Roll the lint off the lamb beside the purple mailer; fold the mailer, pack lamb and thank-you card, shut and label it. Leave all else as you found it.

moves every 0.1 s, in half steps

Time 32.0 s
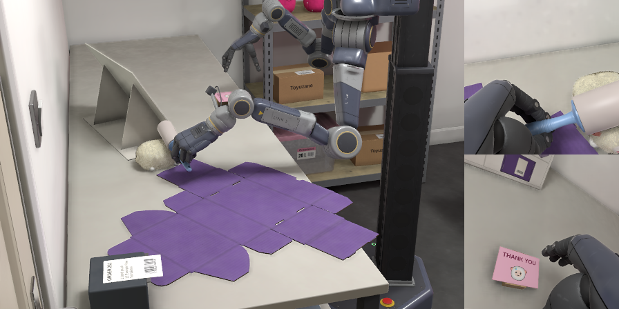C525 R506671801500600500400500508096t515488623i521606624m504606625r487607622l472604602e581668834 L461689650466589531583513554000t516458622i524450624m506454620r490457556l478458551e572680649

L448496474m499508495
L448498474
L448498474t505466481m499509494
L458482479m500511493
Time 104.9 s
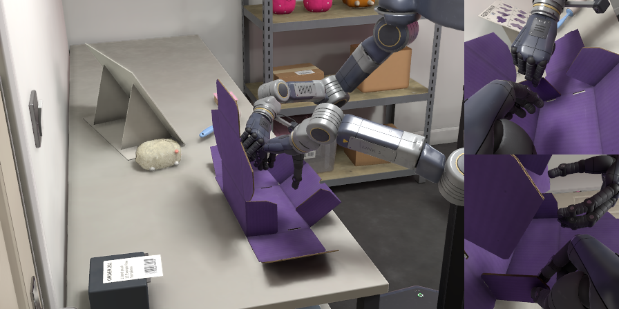C525 R502681623434569470525483405000t514541623i517552625m507545563r490543556l478542551e575669719 L528674593487598518558522422079t515500624i521406625m504406625r487405622l472405607e614648530

L529476495516528516500
L528476492516526516500
L526476492515526513500
L528478492515526513500e512512502
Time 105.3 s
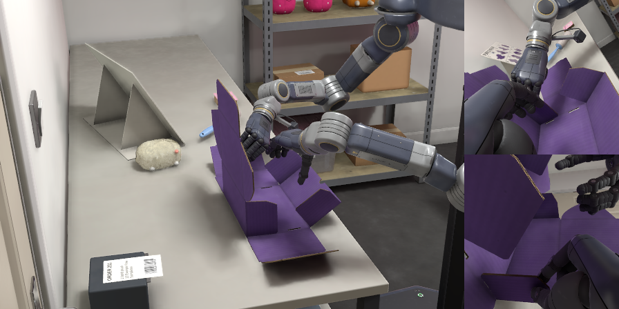C525 R502681623434569470525483405000t514541623i517552625m507545563r490543556l478542551e575669719 L533669592481593532538537415079t515500624i521406625m504406625r487405622l472405607e620654531

L528478492515526513500e510510503
L525478494515524513500e504510506
L516486497510516509500
hold
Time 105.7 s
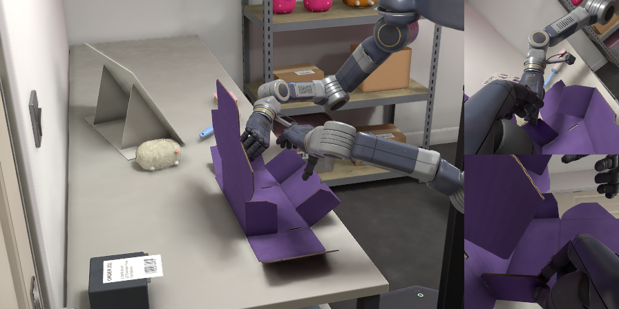C525 R502681623434569470525483405000t514541623i517552625m507545563r490543556l478542551e575669719 L537665591478588543522547415079t515500624i521406625m504406625r487405622l472405607e622656532

hold
Rt511530484i507470482
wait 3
L504502501
hold
L502500501
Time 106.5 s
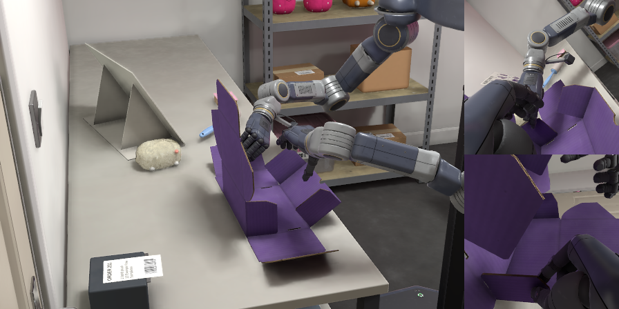C525 R502681623434569470525483405000t514541623i517552625m507545563r490543556l478542551e575669719 L538665591479588543522547415079t515500624i521406625m504406625r487405622l472405607e622656532

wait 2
Lt505498501i500497499m500499500
Lt532479500i501486496m500489501r500497500l500499500
Lt554452487i503471489m500470497r499484498l498495498
Lt552428468i504464482m500456488r497465488l494487492
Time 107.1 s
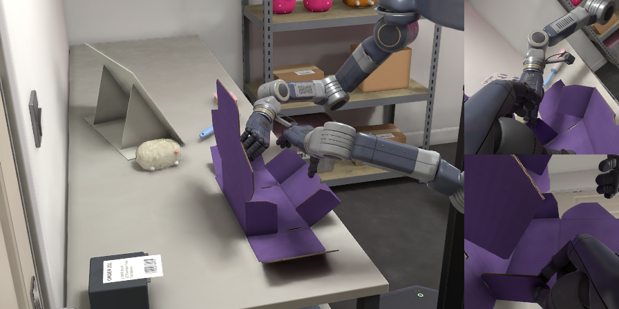C525 R502681623434569470525483405000t514541623i517552625m507545563r490543556l478542551e575669719 L537665591479588543522547415075t545483624i522392622m504394626r487400622l472404607e622656532

Lt519419454i504470481m500455478r496459480l490477483
Lt488436459i503481485m500470481r496468480l490477481
Lt478464477m500486489r498484487l493482483
Lt487489494i499500500m500498498l496490488
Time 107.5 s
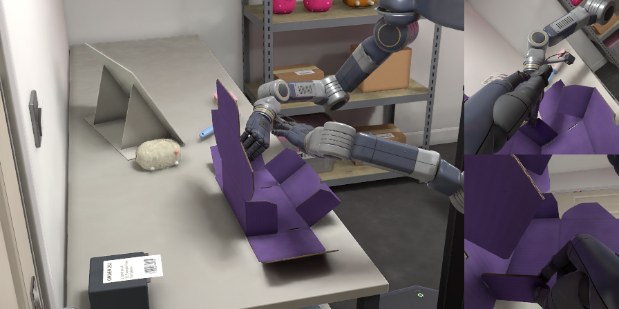C525 R502681623434569470525483405000t514541623i517552625m507545563r490543556l478542551e575669719 L538665591479588543522547415033t566404578i526362603m504349605r483359602l462382592e622656532

Lt496505505i494519515m500523516r500508506l499498497
Lt495520512i490552527m500573518r502546521l501520514
Rt511529484i507471482 Lt485534512i492579521m501600485r505589503l510561515
Rt511528484i507472482 Lt473544503i497569509m502582456r507590465l516580485
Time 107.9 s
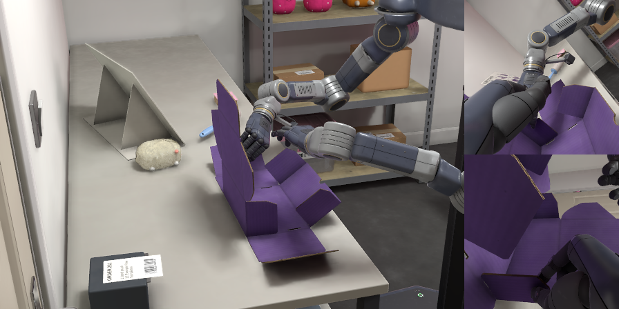C525 R502681623434569470525483405000t514541623i517552625m507545563r490543556l478542551e575669719 L538665591479588543522547415000t554409585i518392623m504395626r484384616l461388596e622656532

Ri507471482 Lt472540495i501541499m502539453r506557447l514561461
Lt479527494i501513498l510526459
Rt511528485 Lt490511496i500503499m501501492l504503480
Rt511527485i507472483 Lt496503498i500503499m500500497r500500496l501500494
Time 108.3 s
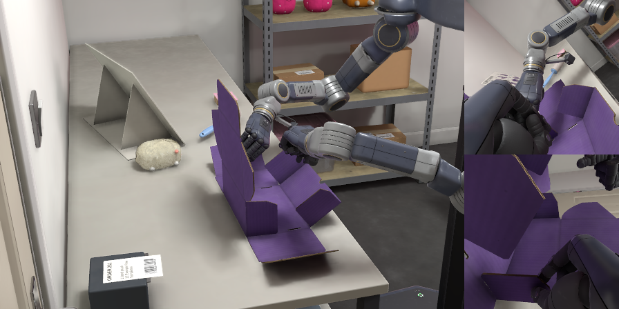C525 R502682623434569470525483405000t515541622i517552624m507545563r490543556l478542551e575669719 L537665591479588543522547415000t525453583i517446626m506457576r490460568l477461563e622656532

R502506501501500498500t511528485i507471482 L520506515t498502499i500504499l500500498
R502506501501502498500t511527485i507472482 L553518538
Rt511528486i507471483 L573528553t499501499i500502499e554538516
L578530557498502499500t499500499
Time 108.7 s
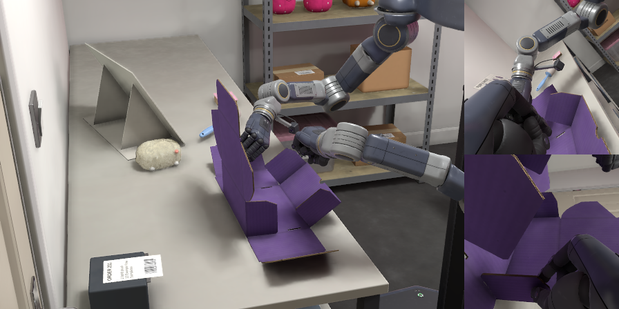C525 R502682623434569471524483405000t515541623i517552624m507545563r490543556l478542551e575669719 L547669598479588543522547415000t522456581i517452625m506456574r490460566l478462560e630662534

L569538558
Rt511529485i507470482 L550550559t499500500i500501500
L527560557i500500501e527536534
L509568556e512530533
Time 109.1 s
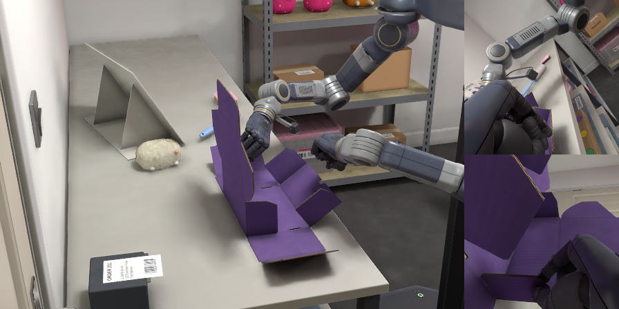C525 R502682623434569471524483405000t515541623i517552624m507545563r490543556l478542551e575669719 L558680611479588542522546414000t521455580i517452624m506456574r490460566l478462560e639671541

L491564547e493520527
L471548537
L459522522
L457494509
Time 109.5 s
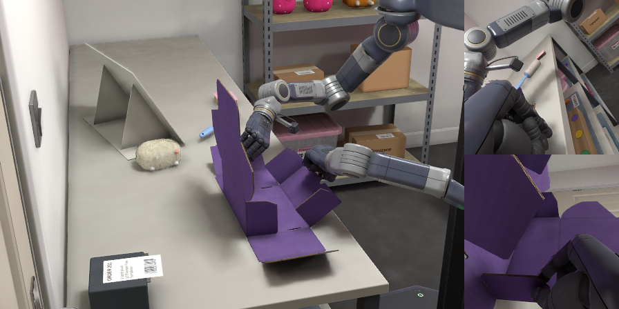C525 R502682623434569471524483405000t515541623i517552624m507545563r490543556l478542551e575669719 L552691619480588542521546414000t521456580i517453624m506456574r490460566l478462560e634673545

L462474500501500503500
L466466495500500506500
L468468494497500510500
L469472492499500510500
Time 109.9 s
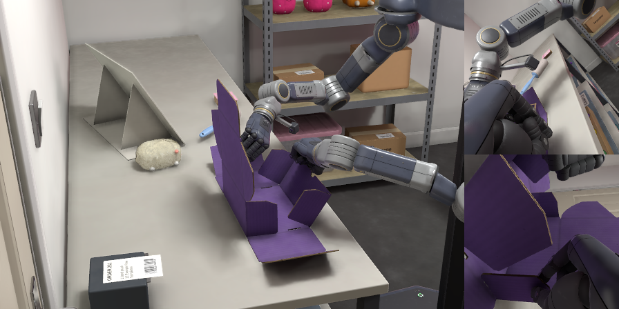C525 R502682623434569471524483405000t515541623i517552624m507545563r490543556l478542551e575669719 L545685619477588542520546414000t521456580i518453624m506456574r490460566l478462560e626669543

L467476491499500508500
L465480491498500506500e470478490
L469486492499500504500
L475490494
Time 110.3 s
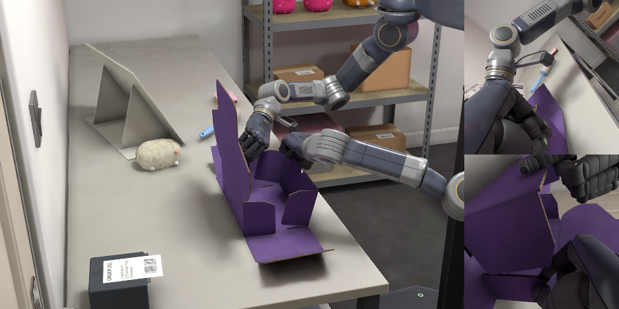C525 R502682623434569471524483405000t515541623i517552624m507545563r490543556l478542551e575669719 L537680617473587541517546413000t521456581i518453624m506456574r490460566l478462560e620666542

L478494495
L482496496t499500499
R504508501500500506500 L489498496i499498501
R506510500495504522500
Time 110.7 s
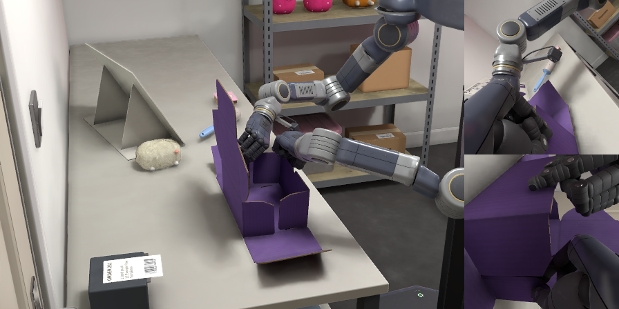C525 R502682623432567471525483405000t515541623i517552624m507545563r490543556l478542551e576670719 L533679616473587541517547413000t520456580i518454624m506456574r490460566l478462560e617664542

R508512501492506531500 Lt501500500i499496501
R508512501493506534500 Lt501500500
R506514500494506532500
R506514500493504527500e540518499 Li499495502
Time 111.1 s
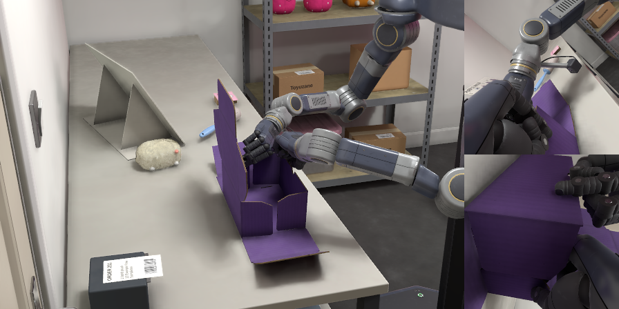C525 R502682623418549470524483404000t515541623i517552624m507545563r490543556l478542551e589677717 L533679616472587541517546413000t521456580i518454624m506456574r490460566l478462560e617664542

R504514499495504522500e523508506 Li499495502
R502514501498502514500e513502504
R504512501499502508500e508500502 L506498500i500498501
Re504500501 L520500498i500499500
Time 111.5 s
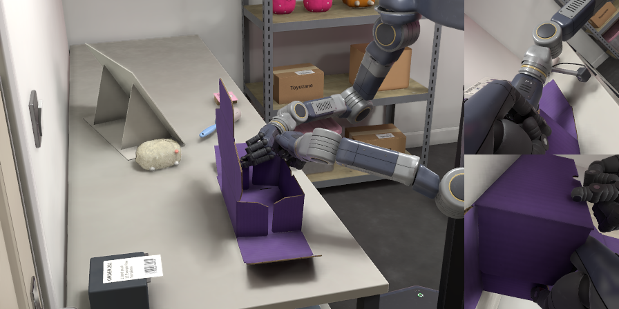C525 R502682624411536472523482404000t515541623i517552624m507545563r490543556l478542551e593678718 L533679616472587541517547413000t521456580i517450625m506456574r490460566l478462560e617664542

L538492487i500501500
L557476468501500498500i500502499
L559464448501500496500e551498473
L546460429502500494500e540486467
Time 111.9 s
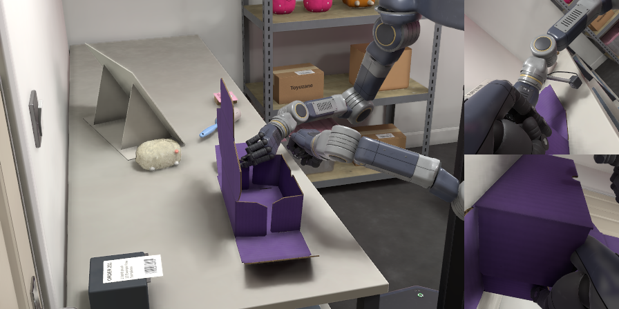C525 R502682624411537472523482404000t515541623i517552624m507545563r490543556l478542551e593679717 L543675609473587541518547413000t521456580i517452624m506456574r490460566l478462560e627666539

L531458413501500492500i500502500
L522458406501500492500i500502499
L518462407500496494500i500502500
L512468411497490497500i500499500e528476473
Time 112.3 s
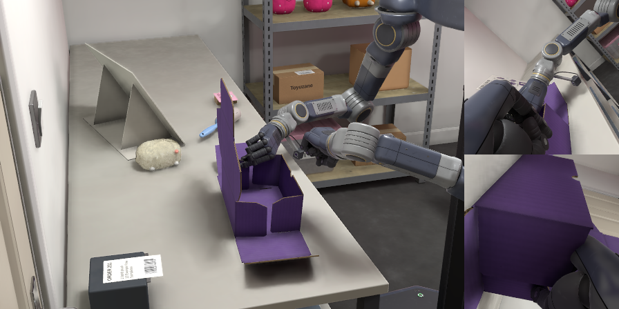C525 R502682624411537472523482404000t515541623i517552624m507545563r490543556l478542551e593679717 L549666589476588541522546414000t521456580i518454624m506456574r490460566l478462560e633662533

L508474416493482502500i500501500e535480478
R504512495 L503480419489474507500i500499500e540490486
L502486423489470509500i500499501e542498493
L499486426488468511500e544500495
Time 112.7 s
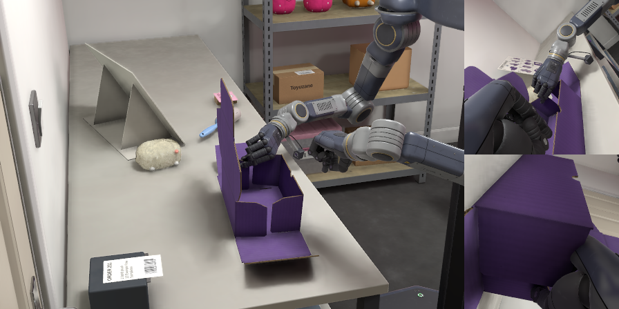C525 R502682624411537472523482404000t515541623i517552624m507545563r490543556l478542551e593679717 L550662572468589532533543416000t521456580i518454624m506456574r490460566l478462560e642659529

L496486427486466510500
L496488427486466510500
L499490445491474510500
L502496475
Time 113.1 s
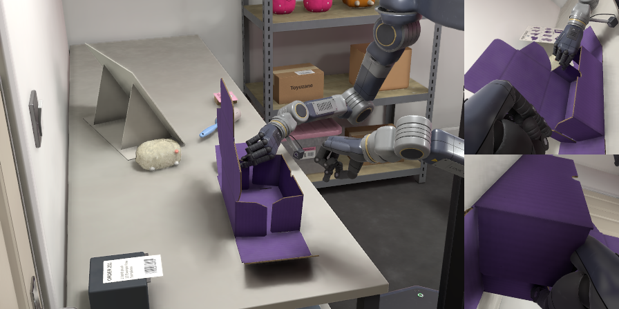C525 R502682624411537472523482404000t515540623i517552624m507545563r490543556l478542551e593679717 L549659554454588513551538423000t521456580i517452625m506456574r490460566l478462560e650660530

L499498496
L499500502498500499500
hold
hold
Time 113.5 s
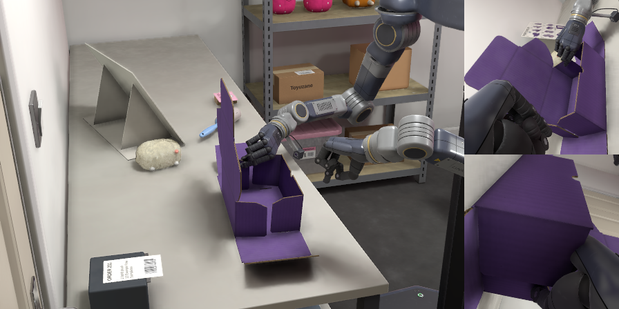C525 R502682624411537472523482404000t515541623i517552624m507545563r490543556l478542551e593679717 L549659553453588512552538423000t521456580i517452625m506456574r490460566l478462560e650660530

hold
hold
L499498504
hold
hold
Rt510529486i507469482
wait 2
Lt499500508i499491502m500500504r500500501
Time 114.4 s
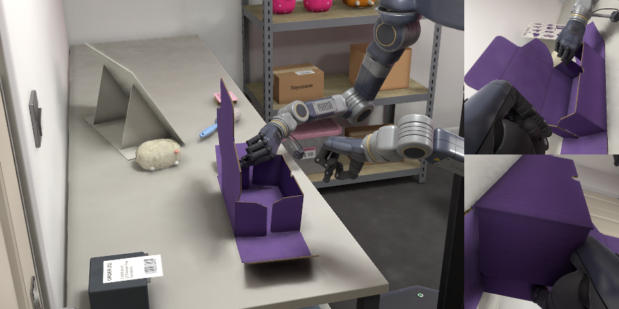C525 R502682624411537472523482404000t515540623i517551624m507545563r490543556l478542551e593679717 L549659554453588512552538423000t521456580i517452625m506456574r490460566l478462560e650660530

Lt498508529i499473504m499499520r500502513l501501505
Lt495532543i501456503m498478542r499493537l500499526
Lt495551535i502457500m498445546r497456554l497475546
Lt496547516i505466495m499446530r497439543l493440539
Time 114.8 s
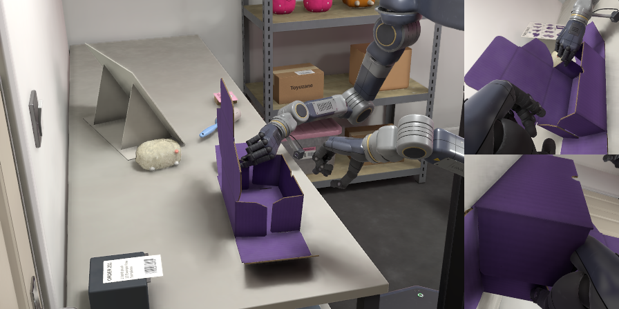C525 R502682624411537472523482404000t515540624i517551624m507545563r490543556l478542551e593679717 L549659554453588512552538423022t518471617i517419629m505449606r489460591l479464576e650660530

Lt498530501m500461510r499446519l494437517
Lt500512498m500481500r500474501l498461498
Rt511531484 Lt500505499r500486498l500484493
Ll500493497
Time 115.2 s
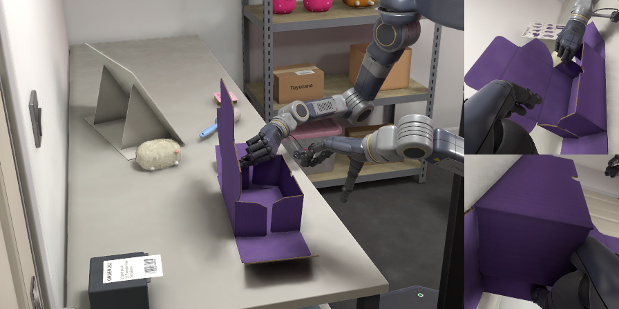C525 R502682624411537472523482404000t515540623i517551624m507545563r490543556l478542551e593679717 L549659554453588512552538423096t515512623i521398625m504396626r488399623l472400604e650660530

hold
L498502493501502503500t500493501i500505500m500507500r500508499l500515506
L492510472504506508500t500489501i500509500m500511500r500511499l501509505
L489516456504510512500t500487501m500511500r500511499l501506503
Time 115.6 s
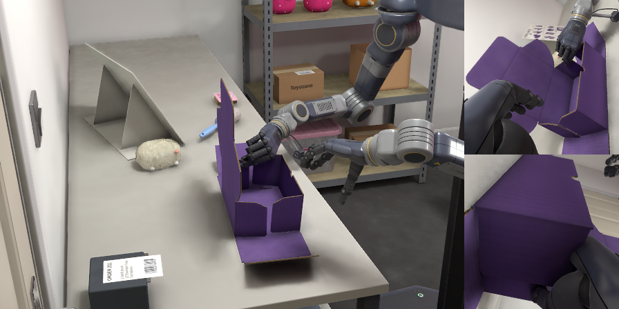C525 R502682624411537472523482404000t515540623i517551625m507545563r490543556l478542551e593679717 L548659552452587513550539423093t515508624i521402627m504398626r488399622l472403606e650661530

L488518452504510514500t500488500i500504498m500511500r500512500l501504502e492504504
L486518451504510514500t500488500i500506499m500512500r500513500l500510502e489500501
L486518451504510514500t500487500i500511500m500512500r500513500l500512502e484498499
L486518451504510514500t500488500i500512500m500512500r500512500l500512500e480496498
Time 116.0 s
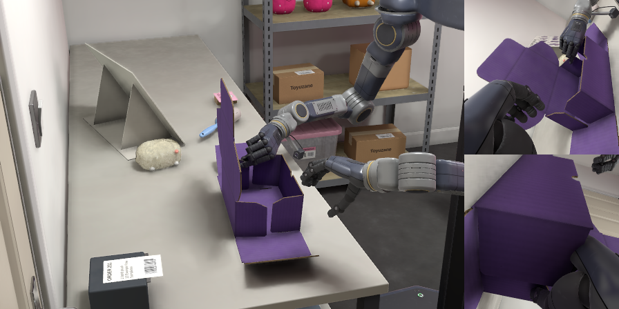C525 R502682624411537472523482404000t515540623i517551625m507545563r490543556l478542551e593679717 L545663542445581520540547421066t515493624i521411625m504413626r488414621l473413609e647661531

L488518452504510514500t500489500i500511500m500512500r500512500l500511500e477494494
L488518454504510514500t500491500i500512500m500512500r500512500l500511500e471490493
L486518451504510514500t500491500i500511500m500506500r500505500l500505500e468484489
L486518451504510514500t500498500i500506500m500506500r500504500l500504500
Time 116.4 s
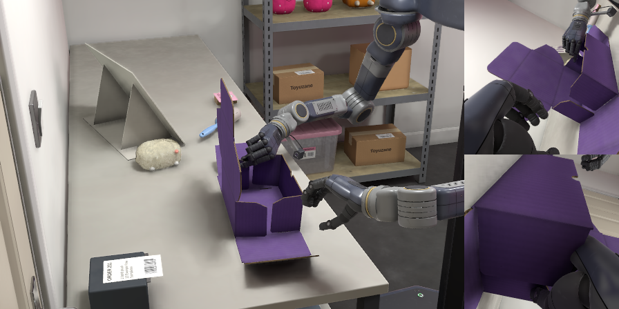C525 R502682624411537472523482404000t515540623i517551625m507545563r490543556l478542551e594679717 L541668529437573529526554420036t515479625i521428626m504428626r488430621l473428609e641659529

L488520454504510512500t500497500i500504500
L487522456504510512500t500498499i500503499m500502499
L488524460503508511500t501487497i500508498m500504499
L488530471501506509500t500498500i500502500m500501500
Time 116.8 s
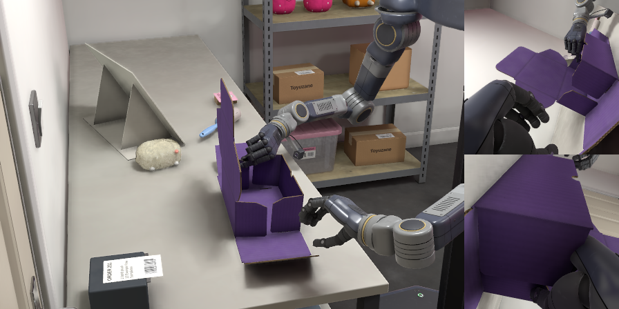C525 R502682624411537472523482404000t515540623i517551625m507545563r490543556l478542551e594679717 L538672519433565536515559421026t515474624i521434625m504431625r488431621l472429609e630653527

L492538485t500491498i500504499m500503499
L493544496t499505501i500496501m500499500
L493546502500500500500
L492540506m500498501
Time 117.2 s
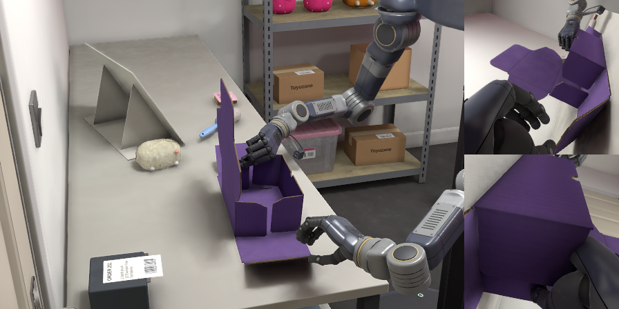C525 R502682624411537472523482404000t515540623i517551625m507545563r490543556l478542551e594679717 L537680517432563538512560421022t515470623i521434625m504433625r488431621l472429609e623651528

L490530511
L489522515
L488518517
L487514519
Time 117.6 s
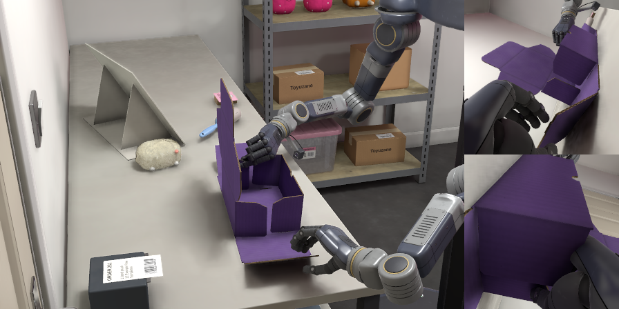C525 R502682624411537472523482404000t515540623i517551625m507545563r490543556l478542551e594679717 L534687520432563538512560421028t515475624i521432625m504432625r488431621l472429609e620652530

L489514522
L489514522
L487514519
L491510516
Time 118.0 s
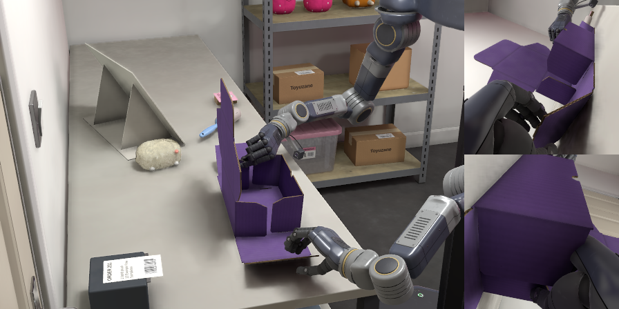C525 R502682624411537472523482404000t515540623i517551625m507545563r490543556l478542551e594679717 L532690524432563538512560421028t515475624i521432625m504432625r488431621l472429609e619654532

hold
L499500504
hold
hold
Lt500496501i500505500m500505500r500505500l500505500
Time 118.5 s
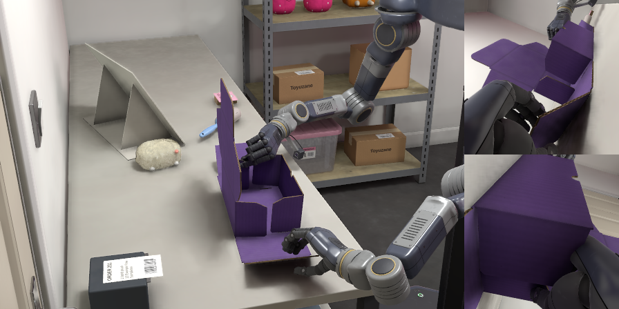C525 R502682624411537472523482404000t515540623i517551625m507545563r490543556l478542551e594679717 L530691525432563538512560421028t515475624i521432625m504432625r488431621l472429609e618654532

hold
Lt500496500i500505500m500505500l500505500
Lt500495500i500505500m500505500r500505500l500506500
Lt500495500i500505500m500505500r500505500l500506500
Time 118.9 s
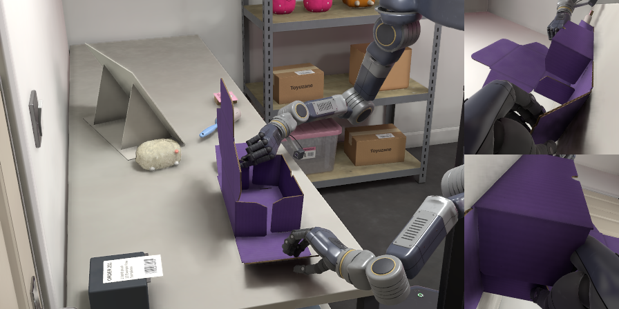C525 R502682624411537472523482404000t515540623i517551625m507545563r490543556l478542551e594679717 L530691525432563538512560421018t515470624i521438625m504437625r488436621l472435609e618654532

Li500505500m500505500l500506500
Lt500495500i500505500m500506500r500505500l500506500
Lt500495500i500505500m500505500r500505500l500506500
Lt500495500i500506500m500506500r500505500l500506500
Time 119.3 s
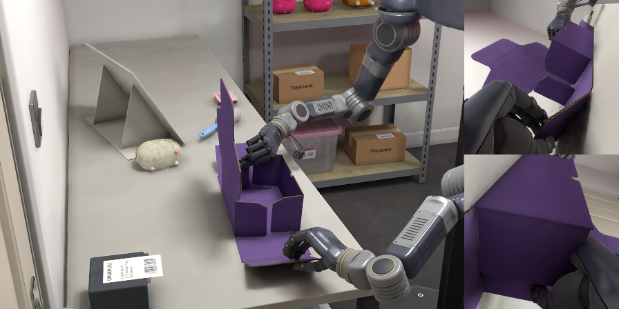C525 R502682624411537472523482404000t515540623i517551625m507545563r490543556l478542551e594679717 L530691525432563538512560421007t515465625i521443626m504443626r488442622l472442610e618654532

Lt500495500i500506500m500506500r500505500
Lt500496499i500503499m500501500r500506500l501504500
Lt501491496i500505497m500500498
Lt501485494i499508496m500501498
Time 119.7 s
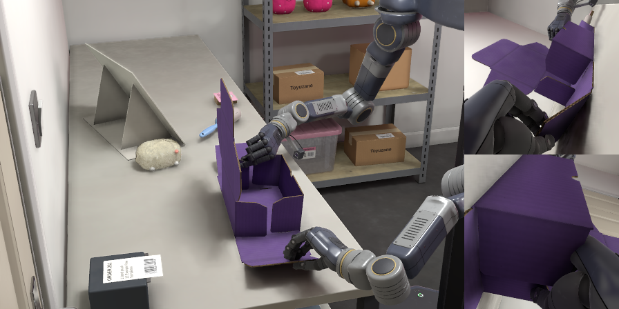C525 R502682624411537472523482404000t515540623i517551625m507545563r490543556l478542551e594679717 L531691525432563538512560421002t515463625i521445627m504448626r487448622l472448610e618654532

Li499509496m500502498
Li499510496m500503499r500501500
hold
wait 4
L501496503
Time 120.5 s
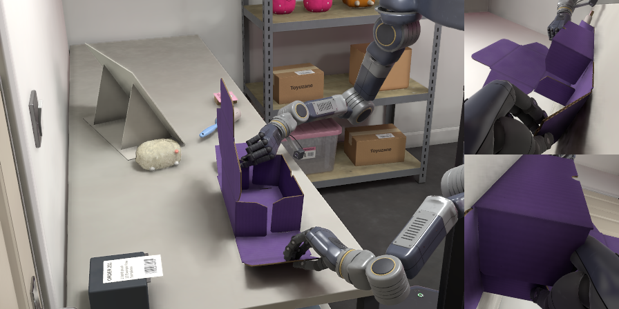C525 R502682624411537472523482404000t515540623i517551625m507545563r490543556l478542551e594679717 L530691525432563538512560421000t515461624i521444626m504448625r488451622l473449610e618654532

L501486504
L500474506e519502494
L498462512e526504492
L498454518
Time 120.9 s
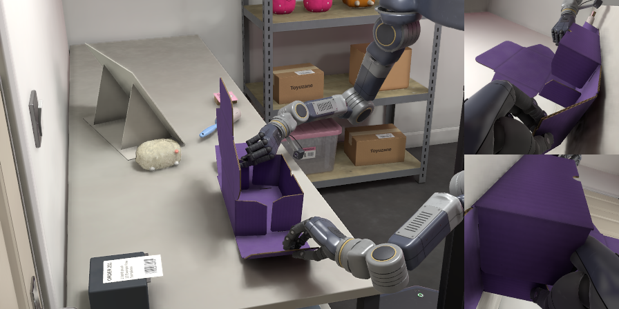C525 R502682624411537472523482404000t515540623i517551625m507545563r490543556l478542551e594679717 L530686527432563538512560421000t515460624i521445625m504448625r487451622l473449610e622655531

L498448525r500502499
L496446532498500499500
L494444538494500500500i500507498r501505498
L494446544484500499500i500505499
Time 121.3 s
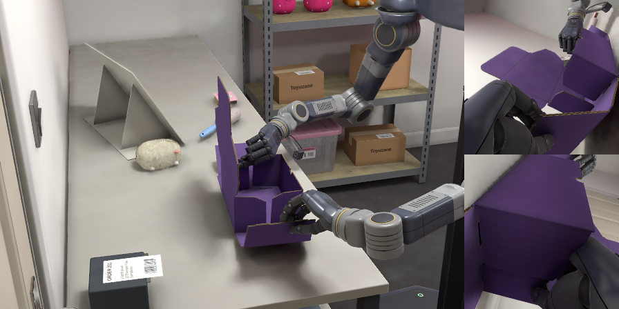C525 R502682624411536472523482404000t515540623i517551625m507545563r490543556l478542551e593679717 L529673534433565535512556418000t514462624i521449624m504447625r487447623l473449610e628658531

L494450551472500495500i500503499r502507497
L492452556462500494500e516482482
L491456560458500495500t503486496r502509496e509472478
L491462565458500495500t503486495i499501499e497468478
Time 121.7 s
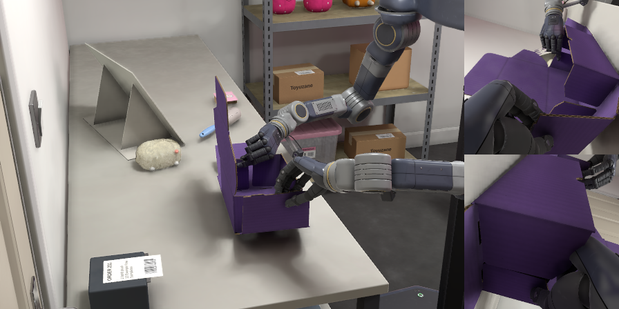C525 R502682624411536472523482404000t515540623i517551625m507545563r490543556l478542551e593678718 L527664545436576513514529405000t514463624i521449624m504447625r487447623l473449610e632655528

L491468566458500495500e486462479
L491474565462500494500e479458480
L492480556468500496500
L495488542478500497500r501509495
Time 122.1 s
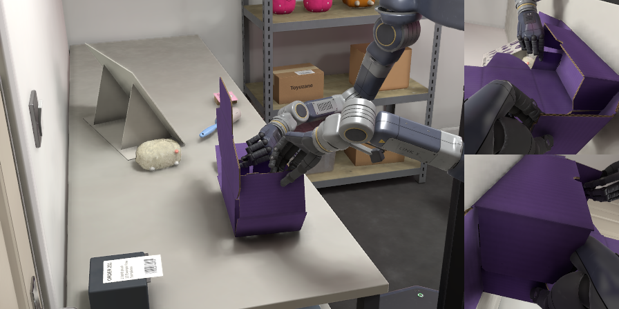C525 R502682624411537472523482404000t515540623i517551625m507545563r490543556l478542551e593679717 L526659557439579491515500401000t514462624i520449624m504447625r488447623l473449610e628646523

L498494520490500499500
hold
hold
Lt503487496i500501500r501507496
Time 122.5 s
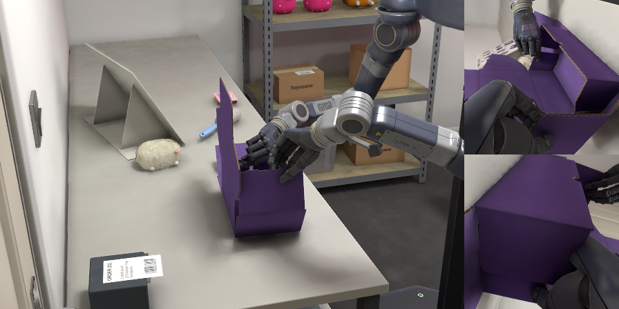C525 R502682624411537472523482404000t515540623i517551625m507545563r490543556l478542551e593679717 L526659558440579489514498401000t514462624i520449624m504447625r487447623l473449610e626644523

L499500502t501494499m500501500r501503499
Lt500501500i500499500m500499500r500499500
Lt500502500i500498500m500498500r500498500l500498500
Lt500503500i500497500m500497500r500497500l500496500
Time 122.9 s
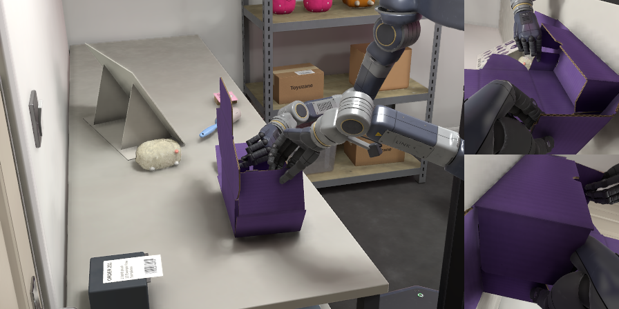C525 R502682624411537472523482404000t515540623i517551625m507545563r490543556l478542551e593679717 L525659558439579490514498401003t514465624i520447624m504446625r487445623l473448610e626644523

Lt500503500i500496500m500496500r500496500l500495500
Lt500509499i500489500m500488500r501488499l500486500
Lt501519499i500481501m500486500r500479499l500482500
Lt501529498i500475501m500477500r500476499l500474500
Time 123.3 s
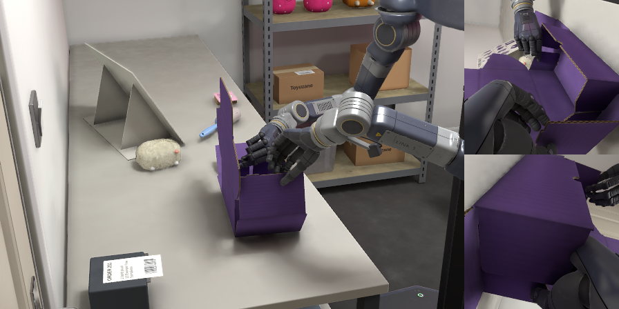C525 R502682624411537472523482404000t515540623i517551625m507545563r490543556l478542551e594679717 L525659558439579490515498401030t515478624i520433625m504433625r487429622l473432610e626644523

Lt501531497i501478501r500483500l499480500
Lt501524497m500484500r500488500l501487500
Lt500508499i500493500
Rt511530485i507470481 Lt499494502l501496499
